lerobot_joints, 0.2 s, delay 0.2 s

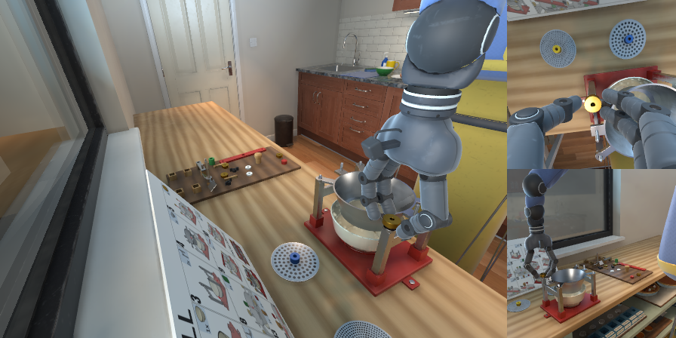R joints 108 1 -129 101 -50 12 -64, 684 118 175, 0 -1 -100, -32 -95 1, 29, tips 0 -26 176, 15 25 178, -15 25 178. Torso joints 920. Base. Camera 1030 261 455, -44 -75 -49, -84 54 -6
{"j1.pos": 108.4, "j2.pos": 0.5, "j3.pos": -129.0, "j4.pos": 100.6, "j5.pos": -49.6, "j6.pos": 11.5, "j7.pos": -63.7, "grip.pos": 19, "thumb_x.pos": 0.0, "thumb_y.pos": -26.4, "thumb_z.pos": 176.4, "index_x.pos": 15.2, "index_y.pos": 25.5, "index_z.pos": 178.3, "middle_x.pos": -15.2, "middle_y.pos": 24.5, "middle_z.pos": 177.7, "t1.pos": 920.4, "forward.pos": 0.0, "left.pos": 0.0, "turn_left.pos": 0.0}

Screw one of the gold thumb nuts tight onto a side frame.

{"j1.pos": 112.8, "j2.pos": -3.0, "j3.pos": -135.7, "j4.pos": 101.8, "j5.pos": -40.8, "j6.pos": 13.8, "j7.pos": -107.4, "grip.pos": 19, "thumb_x.pos": 0.0, "thumb_y.pos": -26.5, "thumb_z.pos": 176.3, "index_x.pos": 15.2, "index_y.pos": 25.3, "index_z.pos": 178.4, "middle_x.pos": -15.2, "middle_y.pos": 24.5, "middle_z.pos": 177.8, "t1.pos": 920.5, "forward.pos": 0.0, "left.pos": 0.0, "turn_left.pos": 0.0}
